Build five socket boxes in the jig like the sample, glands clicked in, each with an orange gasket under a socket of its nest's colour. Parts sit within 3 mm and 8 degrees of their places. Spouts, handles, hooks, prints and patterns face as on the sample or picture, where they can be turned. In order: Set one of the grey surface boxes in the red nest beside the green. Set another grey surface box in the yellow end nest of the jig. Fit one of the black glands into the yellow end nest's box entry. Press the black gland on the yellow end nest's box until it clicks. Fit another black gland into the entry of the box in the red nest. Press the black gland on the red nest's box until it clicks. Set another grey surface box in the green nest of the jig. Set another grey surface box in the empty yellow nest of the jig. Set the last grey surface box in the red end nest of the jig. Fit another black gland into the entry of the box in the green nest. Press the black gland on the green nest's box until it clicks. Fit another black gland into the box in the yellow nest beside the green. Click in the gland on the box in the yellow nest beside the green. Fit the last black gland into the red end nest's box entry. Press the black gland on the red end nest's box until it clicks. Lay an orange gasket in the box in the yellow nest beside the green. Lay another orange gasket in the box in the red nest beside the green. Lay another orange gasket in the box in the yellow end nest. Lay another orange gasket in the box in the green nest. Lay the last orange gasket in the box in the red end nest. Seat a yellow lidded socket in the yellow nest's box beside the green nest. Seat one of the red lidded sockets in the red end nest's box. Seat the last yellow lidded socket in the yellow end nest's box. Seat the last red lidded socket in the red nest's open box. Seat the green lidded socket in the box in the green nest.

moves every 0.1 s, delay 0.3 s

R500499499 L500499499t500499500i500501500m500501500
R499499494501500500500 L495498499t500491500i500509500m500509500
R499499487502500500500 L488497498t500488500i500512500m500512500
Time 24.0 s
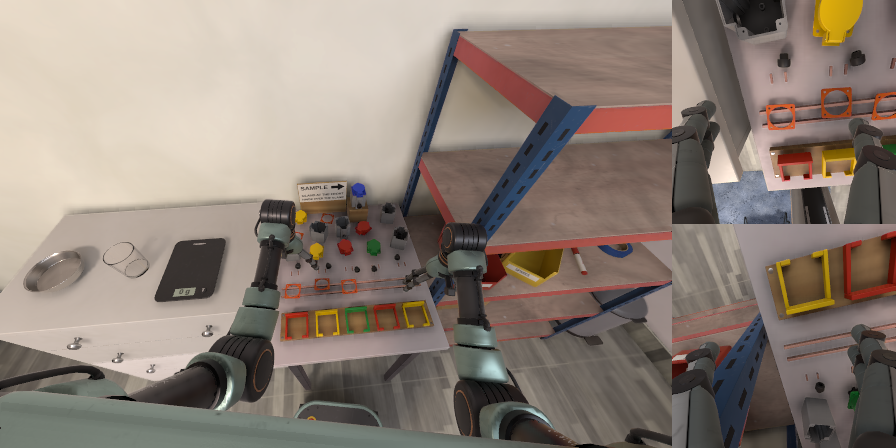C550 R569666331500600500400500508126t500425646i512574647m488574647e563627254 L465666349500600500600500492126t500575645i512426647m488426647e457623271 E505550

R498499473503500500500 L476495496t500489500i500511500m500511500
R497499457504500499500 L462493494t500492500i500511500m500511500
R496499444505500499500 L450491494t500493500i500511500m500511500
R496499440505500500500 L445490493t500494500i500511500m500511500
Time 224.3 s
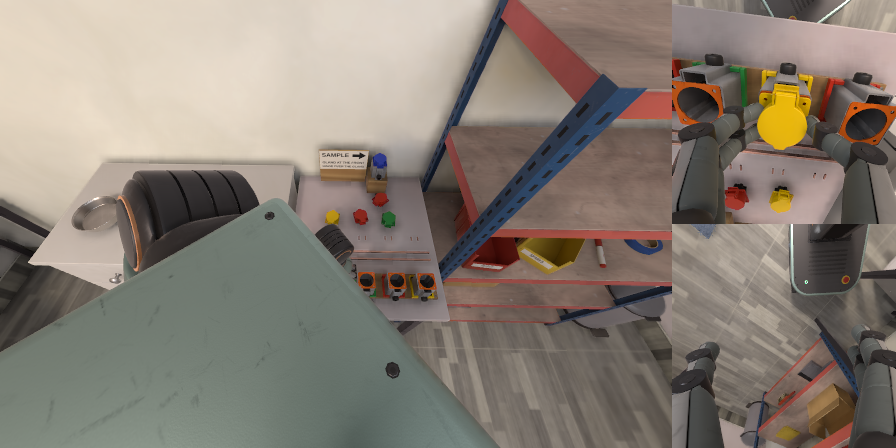C557 R565672204501600500437500578126t500425646i512574647m488574647e509609147 L499675316503600507400504496036t500527646i512473646m488473646e433620266 E551557

Lt500501500i500501500m500500501
Lt500502500i500498500m500498500
Lt500503500i500497500m500497500
Lt500503500i500496500m500496499
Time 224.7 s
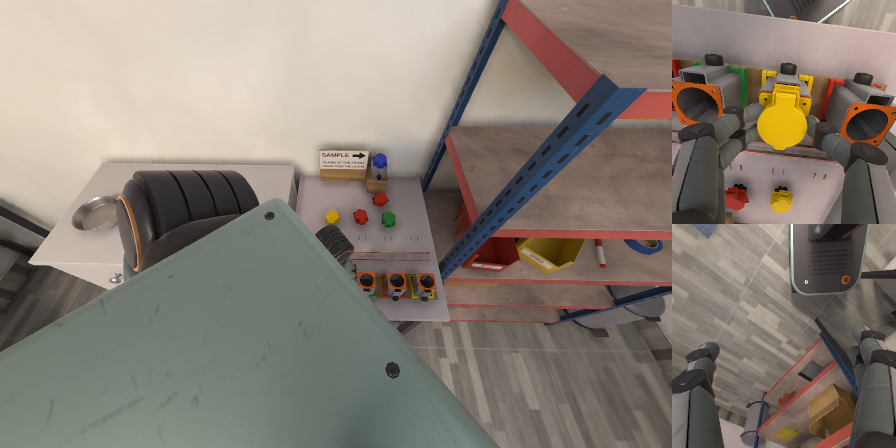C557 R565672204501600500437500578126t500425646i512574647m488574647e509609147 L499675316503600507400504496037t500527646i512473646m488472646e433620266 E551557

Lt500508500i500493500m500493500
L500500500i500493500
Lt500504500i500497500m500497500
hold
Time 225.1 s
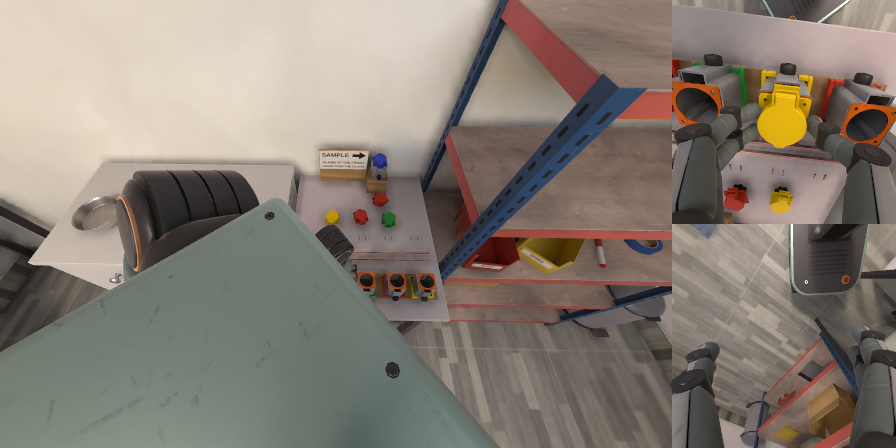C557 R565672204501600500437500578126t500425646i512574647m488574647e509609147 L499675316503600507400504496046t500532646i512469646m488468646e433620266 E551557

hold
L500496500
L500489500
L500485501
L501486503
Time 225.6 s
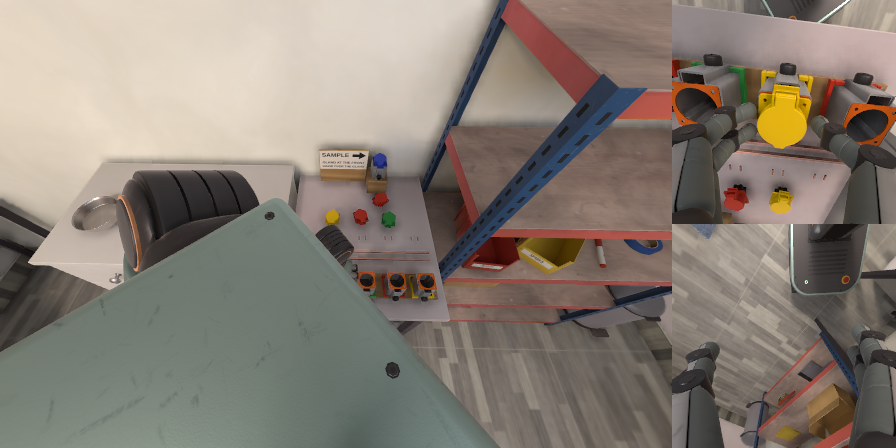C557 R565672204501600500437500578126t500425646i512574647m488574647e509609147 L499675316503600507400504496053t500536646i512465646m488465646e433620265 E551557

L504490512499499500500
L509497525499498501500
L514502539499497501500
L518505550498497500500
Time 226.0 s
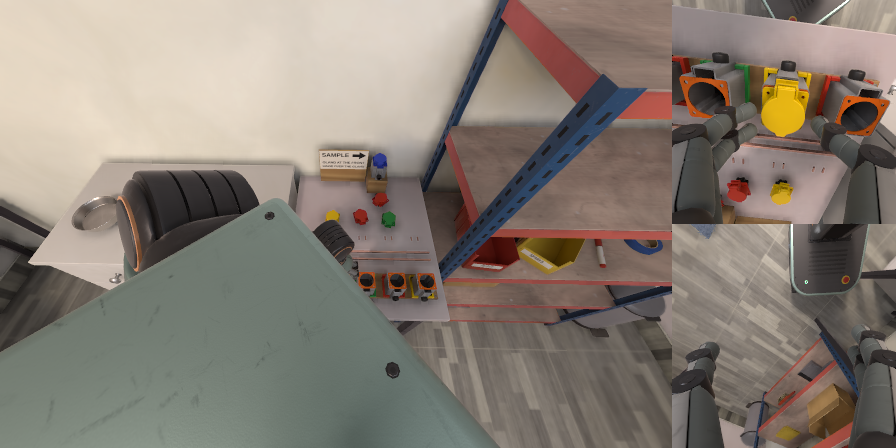C557 R565672204501600500437500578126t500425646i512574647m488574647e509609148 L500669317503600507400504495053t500536646i512465646m488465646e433620271 E551557

L519507555498497501500
L520507557498496501500
L520508556499496500500
L519508555499496500500
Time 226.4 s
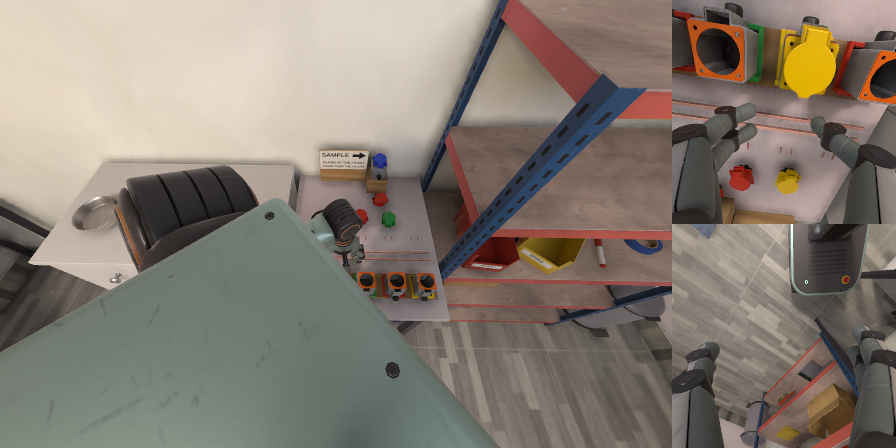C557 R565672204501600500437500578126t500425646i512574647m488574647e509609147 L506671335502600505400502491053t500536646i512465646m488465646e439623295 E551557

L519508555499496500500
L518509552499497501500
L517510547499497501500
L513509536
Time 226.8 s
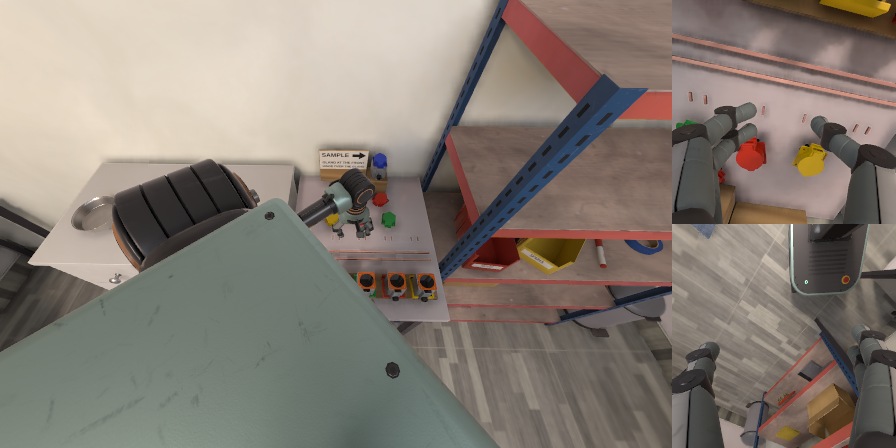C557 R565672203501600500437500578126t500425646i512574647m488574647e509609147 L514674360501600502401501485053t500536646i512465646m488465646e453621313 E551557

L508507524501499500500
L504505514501499500500
L502504507
L501502502
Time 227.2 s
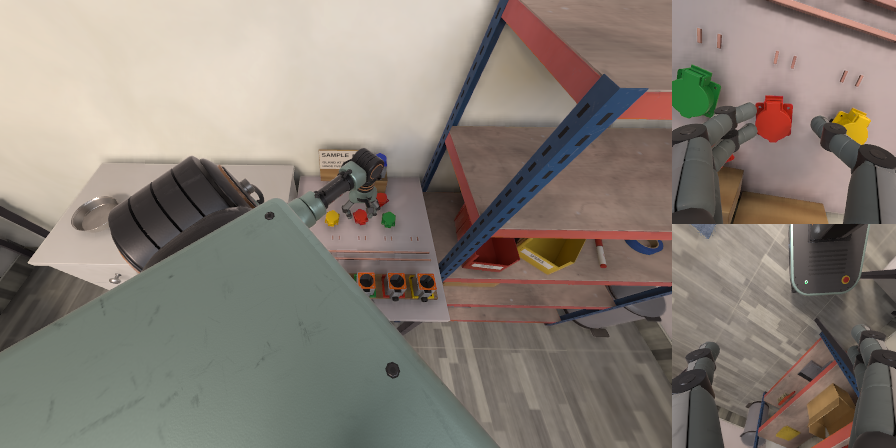C557 R565672203501600500437500578126t500425646i512574647m488574647e508609147 L521679378500600500402499481053t500536646i512465646m488465646e466617322 E551557

L500501500
hold
hold
hold
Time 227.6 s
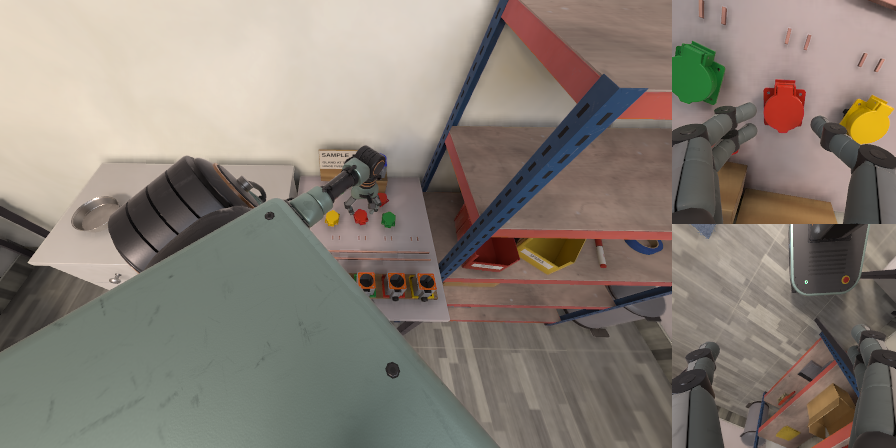C557 R565672203501600500437500578126t500425646i512574647m488574647e509609147 L522681382500600500402500480053t500536646i512465646m488465646e469617323 E551557

hold
hold
L499499498
hold
L499499498
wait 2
